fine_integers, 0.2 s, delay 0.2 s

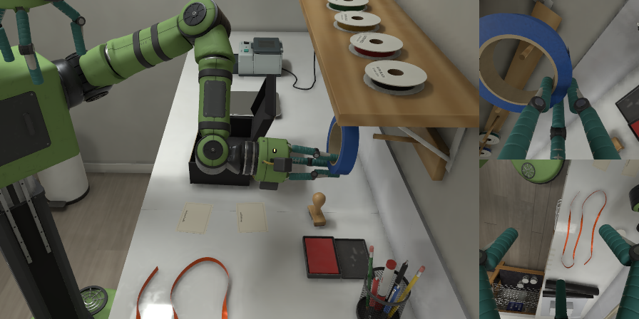R 347 40 487, 0 0 -100, 0 100 0, 102. L 612 420 253, 69 72 -10, 59 -64 -50, 21. Camera 948 -150 742, -58 56 -60, 69 72 0
34716,4019,48721,-20,31404,24,10194,61162,41956,25334,-18491,-2589,-13264,2091

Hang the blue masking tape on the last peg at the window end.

34709,4024,48717,-21,31407,25,10197,62869,44700,25076,-18498,-2581,-13259,0
